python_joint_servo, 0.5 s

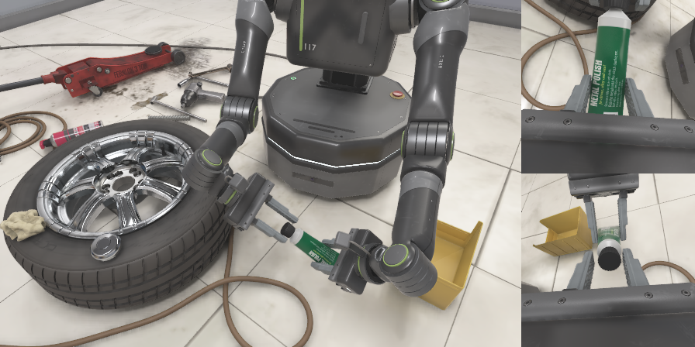R joints 47 -2 61 58 -91 -50, 622 42 307, -4 83 -56, 94 -16 -30, 38. L joints 55 13 33 59 -106 -84, 619 125 251, -31 -69 -65, -94 14 30, 44. Torso joints 95. Camera 1028 186 868, -66 -32 -68, -40 92 -4
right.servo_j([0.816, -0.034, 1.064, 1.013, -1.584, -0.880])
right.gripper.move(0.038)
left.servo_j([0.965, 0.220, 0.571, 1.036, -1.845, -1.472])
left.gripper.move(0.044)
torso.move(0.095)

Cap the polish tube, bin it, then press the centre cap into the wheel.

right.servo_j([0.825, -0.036, 1.053, 1.001, -1.595, -1.682])
left.servo_j([0.965, 0.220, 0.571, 1.038, -1.846, -1.472])
left.gripper.move(0.038)
